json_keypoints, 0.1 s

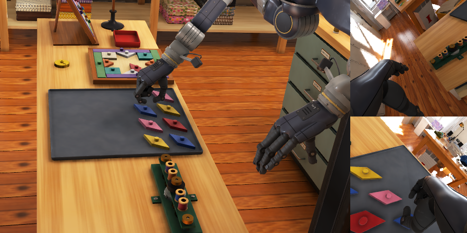R 487 -247 61, 6 1 -100, 96 26 6, 10, tips 17 29 106, 17 65 108, 6 44 74, -10 40 66, -21 39 60. L 335 347 251, 0 0 -100, -100 0 0, 96, tips 15 12 123, 21 -106 124, 4 -106 125, -13 -107 122, -28 -104 102. Base. Camera 812 1149 827, -25 -84 -49, -97 23 10
{"right": {"points": [479.9, -248.5, 180.8, 472.6, -251.1, 60.1, 501.5, -243.3, 61.9], "thumb": [17.4, 29.2, 106.5], "index": [17.5, 64.9, 107.8], "middle": [6.4, 43.6, 73.8], "ring": [-9.7, 40.1, 66.2], "little": [-21.1, 38.8, 59.6]}, "left": {"points": [335.6, 347.6, 371.4, 277.3, 347.3, 251.6, 393.3, 347.4, 251.3], "thumb": [15.0, 12.0, 123.1], "index": [21.1, -105.7, 124.2], "middle": [4.0, -106.2, 125.3], "ring": [-12.5, -106.9, 121.5], "little": [-28.2, -104.4, 102.2]}, "base": [0.0, 0.0, 0.000]}

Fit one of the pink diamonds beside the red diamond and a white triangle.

{"right": {"points": [482.8, -216.9, 170.7, 476.1, -219.7, 49.9, 503.6, -207.7, 51.9], "thumb": [17.4, 28.7, 106.1], "index": [18.0, 64.7, 108.5], "middle": [6.4, 43.7, 74.0], "ring": [-9.8, 40.9, 65.6], "little": [-21.2, 39.3, 59.3]}, "left": {"points": [335.4, 347.6, 371.3, 277.2, 347.3, 251.4, 393.2, 347.4, 251.2]}}
